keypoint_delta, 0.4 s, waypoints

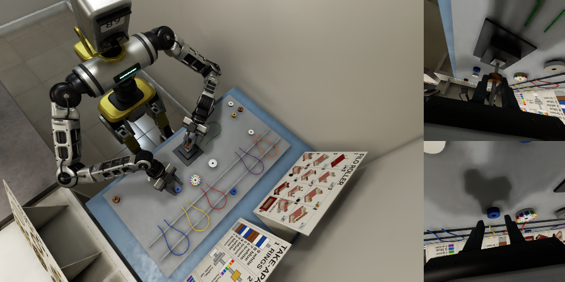R -94 938 225, 54 79 -31, 49 0 87, 42. L -53 891 414, -35 71 -62, 87 1 -49, 26. Base. Camera 984, 6 90 44, 100 -6 0

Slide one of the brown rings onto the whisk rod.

R505517498500499499500500499 L500529501477500512523500486 B500500500
